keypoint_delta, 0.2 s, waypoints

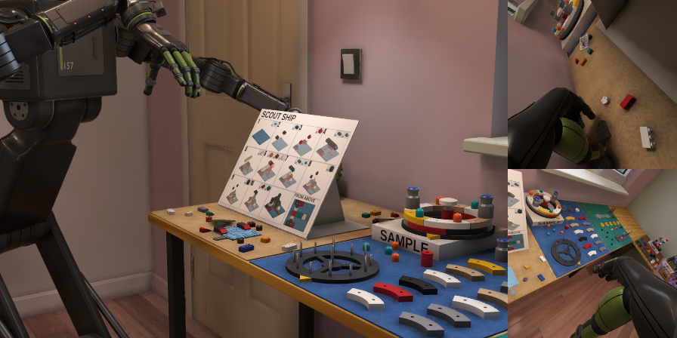R -168 69 1324, 0 100 0, 88 0 -47, 96, tips 15 -12 123, 21 106 124, 4 106 125, -13 107 122, -28 104 102. L 212 383 1854, 21 97 15, -56 0 83, 24, tips 15 -20 124, 15 -74 125, 6 -43 74, -10 -40 66, -22 -39 59. Base. Camera 416, 0 17 98, 100 1 0

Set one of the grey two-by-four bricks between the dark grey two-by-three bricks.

R499500499501500501501500501 L497501500501500501505499493t500500500i500500500m500500499r500500500l500500500 B500500500
